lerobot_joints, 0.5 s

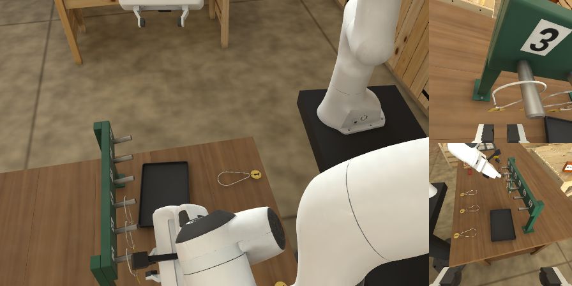R joints -10 0 1 113 54 79 71, 618 -295 364, 7 80 -60, 99 -11 -2, 80. L joints -12 18 23 120 -148 11 -14, 658 218 143, 78 -10 -61, 11 -95 29, 13. Camera 561 531 856, -6 -66 -75, -100 9 0
{"right_j1.pos": -9.6, "right_j2.pos": 0.2, "right_j3.pos": 0.5, "right_j4.pos": 113.0, "right_j5.pos": 54.3, "right_j6.pos": 79.1, "right_j7.pos": 70.9, "right_grip.pos": 100, "left_j1.pos": -11.9, "left_j2.pos": 18.0, "left_j3.pos": 22.5, "left_j4.pos": 120.5, "left_j5.pos": -147.9, "left_j6.pos": 11.5, "left_j7.pos": -13.7, "left_grip.pos": 16}

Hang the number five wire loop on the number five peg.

{"right_j1.pos": -9.6, "right_j2.pos": 0.2, "right_j3.pos": 0.6, "right_j4.pos": 112.9, "right_j5.pos": 54.3, "right_j6.pos": 79.1, "right_j7.pos": 70.9, "right_grip.pos": 100, "left_j1.pos": -6.4, "left_j2.pos": 14.8, "left_j3.pos": 26.3, "left_j4.pos": 124.2, "left_j5.pos": -145.0, "left_j6.pos": 18.4, "left_j7.pos": -14.8, "left_grip.pos": 16}
